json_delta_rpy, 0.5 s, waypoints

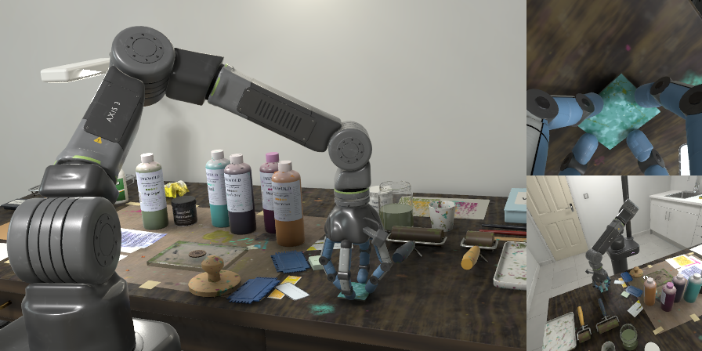R 420 -271 23, 0 0 -100, 1 100 0, 34, tips 0 -24 146, 34 0 146, 0 27 146, -32 0 146. Camera -646 -629 532, 87 42 -26, 42 -90 -8

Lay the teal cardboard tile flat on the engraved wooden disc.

{"arm": {"position": {"x": 1.9, "y": 8.9, "z": 35.0}, "grip": 0.13, "thumb": {"thumb_x": 0.0, "thumb_y": 2.2, "thumb_z": -0.8}, "index": {"index_x": -4.6, "index_y": 0.1, "index_z": -1.5}, "middle": {"middle_x": 0.0, "middle_y": -4.1, "middle_z": -1.5}, "ring": {"ring_x": 5.4, "ring_y": 0.1, "ring_z": -1.4}}}
